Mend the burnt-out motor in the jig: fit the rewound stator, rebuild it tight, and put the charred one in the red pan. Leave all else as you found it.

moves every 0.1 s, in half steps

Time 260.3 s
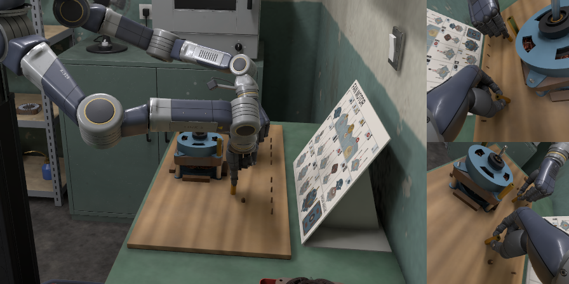C522 R517645537500600500505500600000t515537624i518558625m507544569r490540562l479540556e444592497 L529645585499600500475500597000t515465624i516444625m506456571r490460563l479460556e462587656

R496492502m500500497r500500497l500500498 L498492501m500500497r500500497l501499498
R496482500 L498480501m500500497r500500497l500500498
R497464499m500500497r500501497l500501498e505482491 L498460501m500500497r500500497l500500498
R498444501e506476489 L496438500
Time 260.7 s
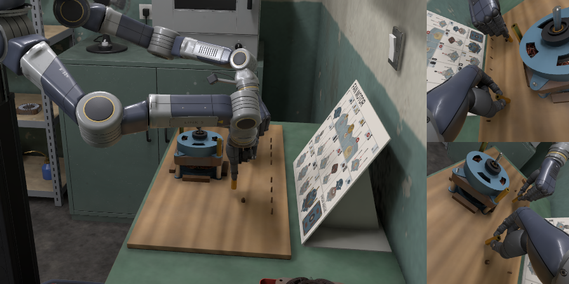C522 R517639537500600500505500600000t515537624i516559625m507544566r491541558l479541553e444590495 L529639585500600500475500597000t515465624i516444625m506456567r490460559l479460553e463585657

R496426502m500500497l500501498e506474489 L494418501500498500500m500500497r500499498l500499498
R490412502m500501498r499501498l500501498e507470486 L492406501500492500500
R470418511e495482478 L483418501502476499500t502483494m500500497r500499498
R442442523e477506471 L468450501500454500500
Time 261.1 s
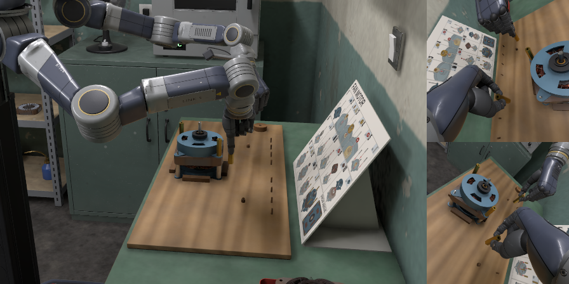C522 R513622538500600500505500600000t515537624i516559625m507545564r490542556l478542551e444585491 L526621585500600500462500592000t515465624i516444625m506456564r490459557l478459551e464577663

R420470532500498500500e465526474 L459478500500438500500
R412490538500496500500e461534480 L457492501500434500500m500499499r499498499l500499499
R412500544501488502500e467532490 L458500499498434501500
R417504551501478502500e480526500 L458504499498434501500
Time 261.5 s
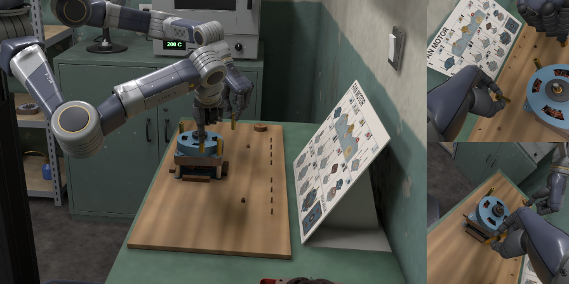C522 R494620547500600500498500600000t515537624i516559625m507545564r490542556l478542551e435592486 L517620586500600500422500563001t515465624i516444625m506455563r490457556l478458551e460574672

R424504555501470502500e495518509 L461504500500436500500
R433502557501464502500e507510517 L465502500500440500500
R447502549500466500500e514502518 L470500500498450501500
R464500533500474500500 L478500501501464502500
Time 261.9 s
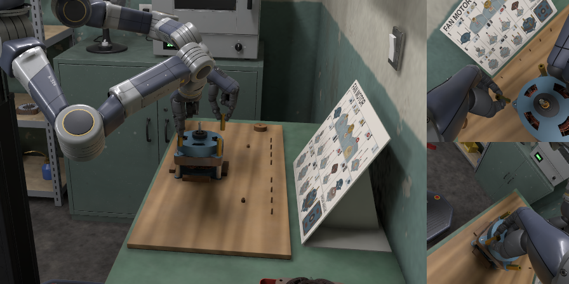C522 R481621558501600499474501597000t515537624i516559625m507545564r490542556l478542551e436595488 L510621586500600499404501527001t515465624i516444625m506455563r490457556l478458551e461574670

R479500518501484502500 L487500499501480502500
hold
hold
R498498501
hold
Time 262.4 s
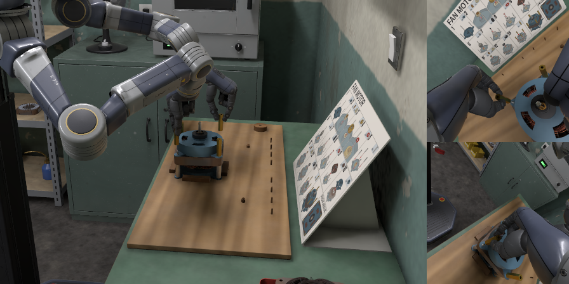C522 R479621560500600500469500595000t515537624i516559625m507545564r490542556l478542551e437595489 L509621585500600500402500522001t515465624i516444625m506455563r490457556l478458551e462575668

R498502501 L496502502
R499510498 L496510502
R499516498 L497516499
R500516500 L497514499
